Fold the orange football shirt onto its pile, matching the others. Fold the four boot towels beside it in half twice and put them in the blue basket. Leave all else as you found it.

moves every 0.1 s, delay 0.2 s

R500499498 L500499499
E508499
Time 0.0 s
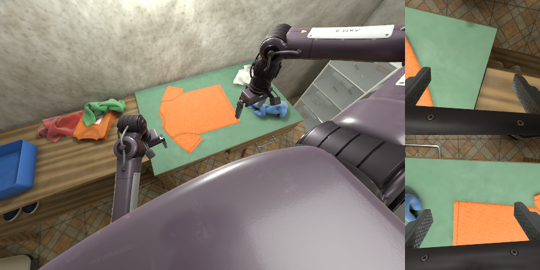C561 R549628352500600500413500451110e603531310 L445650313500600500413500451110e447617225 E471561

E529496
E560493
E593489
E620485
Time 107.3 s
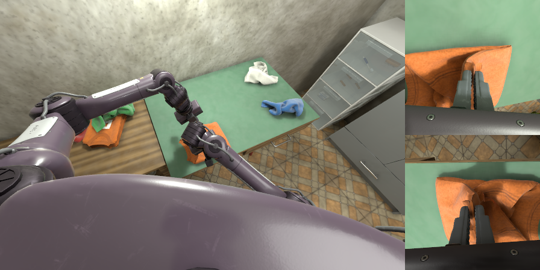C562 R508653316528594520415534460007e563615250 L493653348533594507586467539004e409576303 E510562

hold
hold
hold
R497500498501500499500 L497500498501500498500
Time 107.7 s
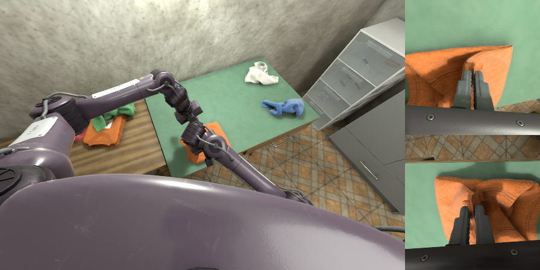C562 R508653317528594520415534460007e563615250 L493653349533594507586467539004e409576304 E510562

R494502497502500497500 L495501497502500497500
R492503496502500496500 L493502496502500496500
R492504496502500496500 L492504496502500496500
R491505496502500496500 L492505496503500495500
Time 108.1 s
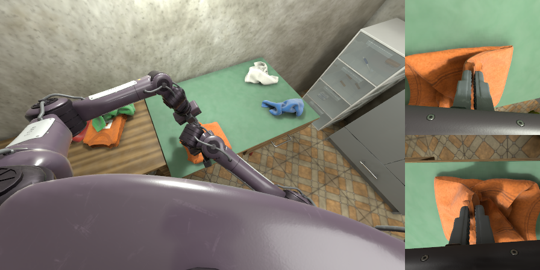C562 R506654316532592522416538461007e562614253 L491654348537593509584463539004e405577301 E510562

R491506496502500496500 L492505495503500495500
R492507495503500495500 L492506495503500494500
R492507495503500495500 L492507496503500494500
R492508495502500495500 L492508496503500495500
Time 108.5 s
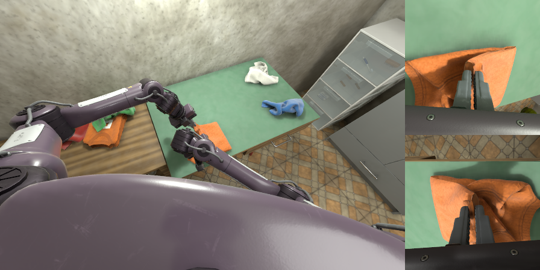C562 R502657315537589525419544462007e560612257 L488656347543590512582456537004e398577295 E510562

R492509496502500496500 L493509496502500495500
R493510496502500497500 L493510496502499496500
R494511496501500498500 L493511496502499497500
R494512496501500498500 L494511495502500497500
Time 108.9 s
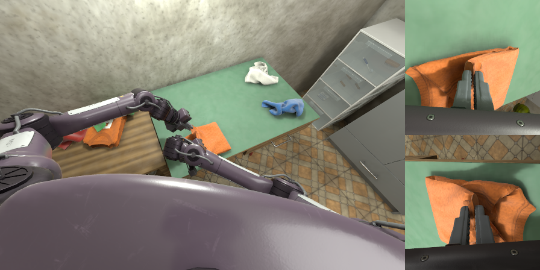C562 R498661313544585528422552464007e557611261 L484661345550585515578448536004e394577290 E510562

R495512496501500498500 L495511496
R496511496501500498500 L496512497501500498500
R497510497501500498500 L496511497501500498500
R498509498501500498500 L497509497501500498500
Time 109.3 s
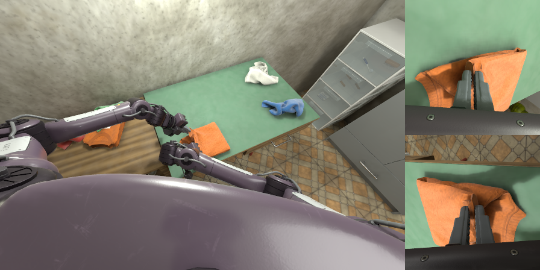C562 R496667312547583529424555465007e553610262 L481667344553583517576445535004e392578287 E510562

R498507498 L498507498501500498500
R499504498 L499505498
hold
hold
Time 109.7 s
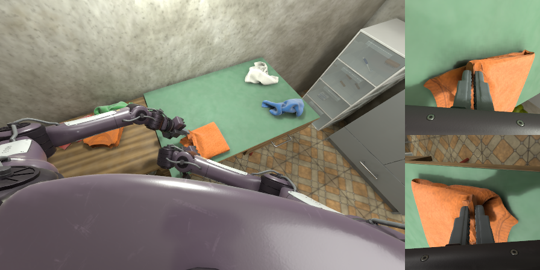C562 R495670311549582530425557466007e551610263 L480670343555582517574443534004e392579286 E510562

R502500499501500500500
hold
hold
R500499499
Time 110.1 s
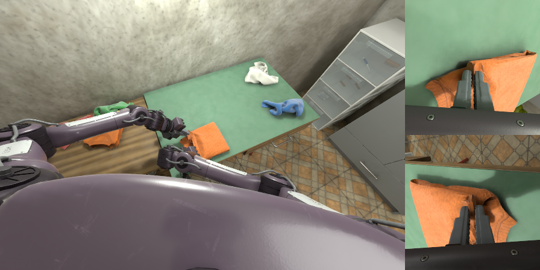C562 R495670311549582531425557466007e551610263 L480670343555582517574443534004e392579286 E510562

hold
hold
hold
hold
L501499499
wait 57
R499498498499500502505 L500498499500500502510
R498498498498500504510 L498497498499500505512
R498498498497500505500 L498497498498500505500
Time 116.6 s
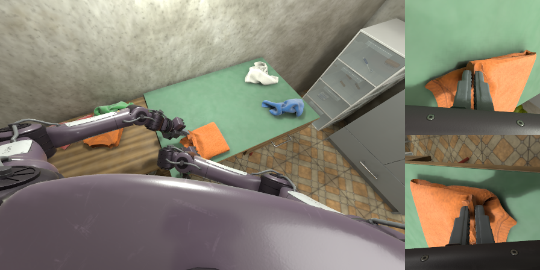C562 R495670311548582530425556466007e551610262 L480670343554582517575444534004e392579286 E510562

R498497498497500505515 L499497498497500505518
R498497497498500505500 L498497498498500505500
R498497498498500506506 L498497498498500505507
R498497498498500506500 L498497497498500506500
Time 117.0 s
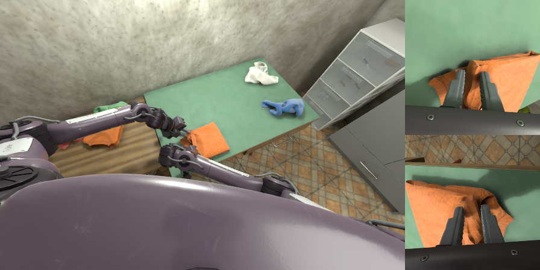C562 R493669311542587527421550464022e553611260 L479669343548587515579450536022e393579288 E510562

R497498497498500505500 L498497498498500505500
R496499497498500504500 L496499497498500504500
R494499496498500504500 L494500496498500504500
R493499496498500504500 L493500495498500504500
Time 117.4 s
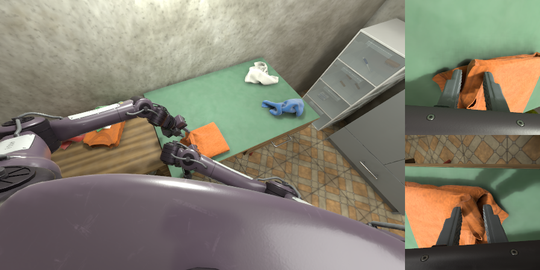C562 R492669310535590524418542462028e553613257 L477668342541590512582457537029e395578290 E510562

R493500496499500503500 L493499495498500504500
R493500495499500503500 L493500496498500504500
R493500495498500504500 L493500496499500504500
R493500496498500504500 L493500495499500504500
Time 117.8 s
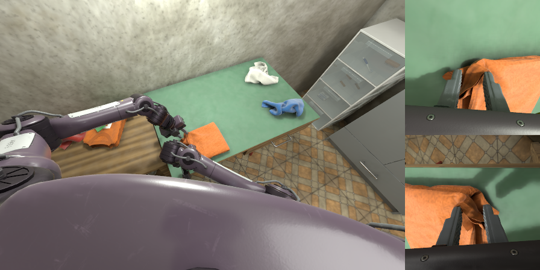C562 R488669308530593521415536461028e552613255 L474669341535593509585464539029e395577291 E510562

R494499496499500504500 L493498496498500504500
R496494497499500504500 L496494497498500503500
R498489498499500503500 L499489499499500503500
R500487498499500503500 L500487499499500504500
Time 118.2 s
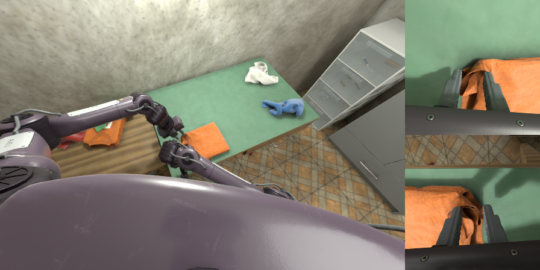C562 R485668307524595519413530460028e551614253 L471668339530595506587470540029e395576292 E510562

R501487499498500503500 L501486499499500503500
R501487499498500503500 L501486498499500503500
R500486499499500503500 L500487498498500503500
R500487499499500503500 L500487499498500503500
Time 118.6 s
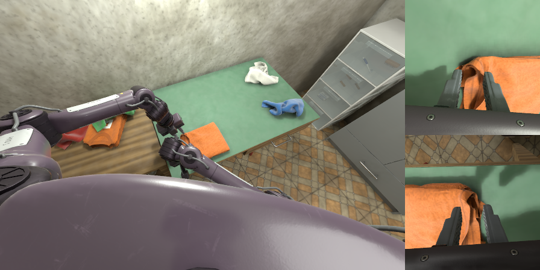C562 R485663307520597516412525460028e551615250 L471663339526596505588474540029e395575293 E510562

R500488499499500503500 L500488499499500503500
R500492499 L501491499
L501497499500500501500
hold
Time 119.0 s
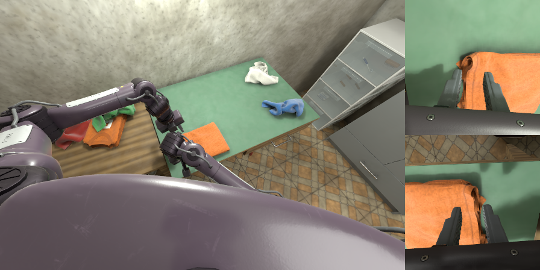C562 R485658307516598515411521459028e550616248 L470658339522597503589479541029e396574295 E510562

hold
hold
hold
Re495500498
L500499499500500500540
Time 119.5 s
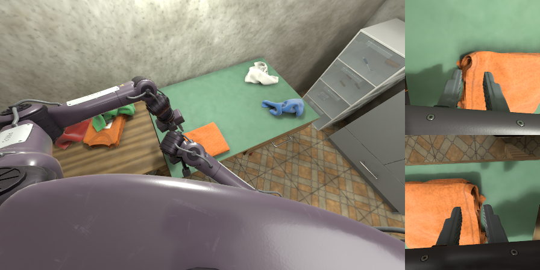C562 R485658307516598515411521459028e550615248 L470658339522598503589479541029e397574296 E510562

R504499501501499502500 L498498498499498500540
R508499504502498503500 L495496498499494501540
R510499506503498505500 L494495498499492501540
R511499507503498506500 L493495498499491501540
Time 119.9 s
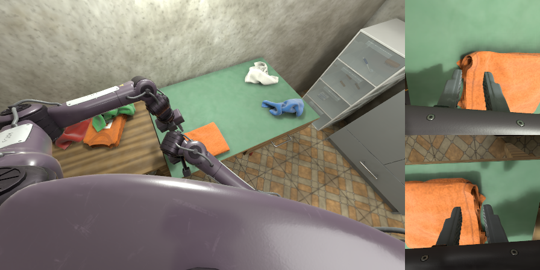C562 R486658308514598516411520458028e552616246 L470657339522598503588479543030e396573295 E510562

R511498507504498506500 L491495498499491502537
R512498507505497506500 L490495498499490502500
R513498509505497506500 L490495498498489501500
R513498509504497507500 L489495498498489501500
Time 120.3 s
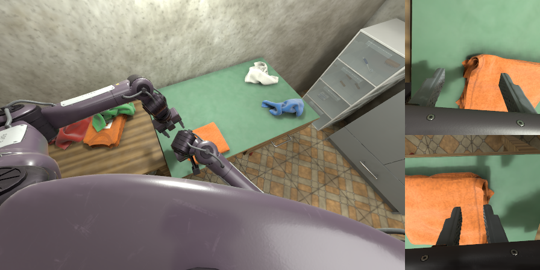C562 R490657311505598522411514456028e558617243 L466656339519598504581482555087e394572294 E510562

R514498509504497508500 L487494499499488502500
R514498509505497508500 L487494498499487502500
R514498509506497508500 L486494498498487502500
R514498509506496508500 L485494499498487502500
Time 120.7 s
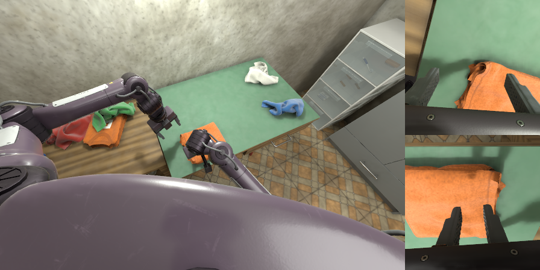C562 R497657316492595529412507452028e563618236 L459653338516599505568486571088e391570292 E510562

R515498509505495507500 L485493500498486502500
R515499508505495505500 L484494499498485502500
R516499508504494501500 L483494499498485502500
R518499507503491496500 L482494499498485503500e495492498
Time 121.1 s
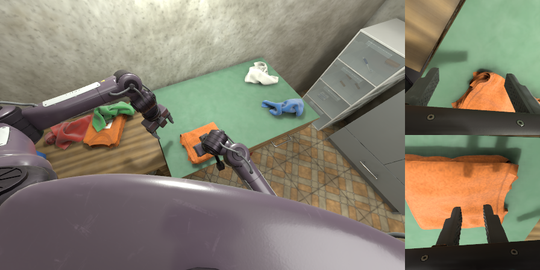C562 R503656320480591535415502447028e564618228 L452651338512599505552490585088e389568290 E510562

R519499506503490494500 L482495499498485503500e495487500
R520500506503490494500 L481495500498484502500e495489499
R521500506503490494500 L480495500498484502500e495493497
R521499504502490493500 L480495499498484502500e496493497
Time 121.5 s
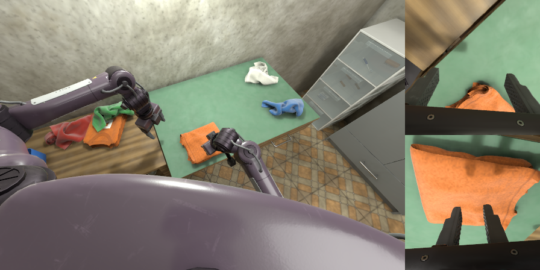C562 R510656323481591536423509437028e565618228 L445649338508600504533494594088e386564288 E510562

R521499504502490493500 L480495499498483503500e496491498
R521500503503489493500 L479496500498483503500e496491498
R522500503503489493500 L479497500498483502500
R522499502503489493500 L479497500498483502500
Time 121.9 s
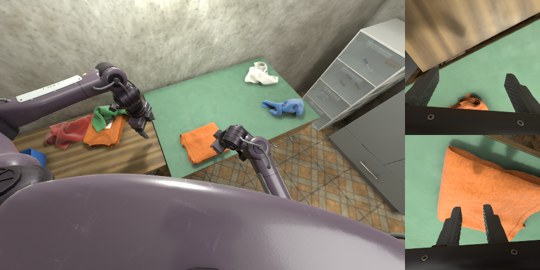C562 R520656326485592537438520424028e567618229 L435647339503600502505498600088e384560287 E510562

R521499501503489493500 L477498500498483502500
R520499501503490493500 L477498500499483501500
R519500501503489493500 L477498501500482500500
R519500500502489493500 L476498501500482500500
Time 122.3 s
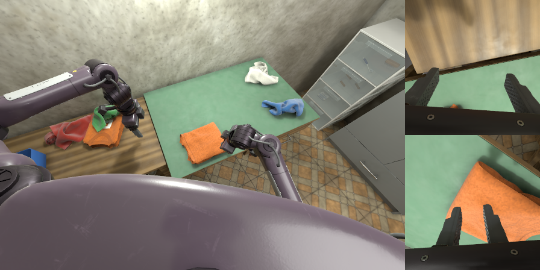C562 R529656327488591539454530417028e573617229 L424646339500600500479500598088e381558283 E510562

R518499500502489493500 L475498502500483500500
R516499500503489493500 L475498502500483500500
R515500499501489494500 L474498502500483500500
R514500498498489495500 L474498503501483500500
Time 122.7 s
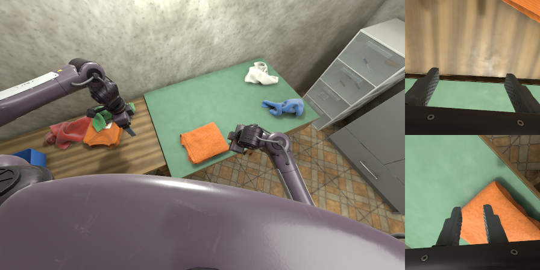C562 R537656328491591541472537411028e580615230 L413646340501600499453501588088e379556279 E510562

R513500497496489496500e487504512 L474498503501483500500
R513501497495489496500 L474498503500483501500
R512500498496489496500e492500519 L474498504500483500500
R510500499496489496500e521489527 L475499504500484500500
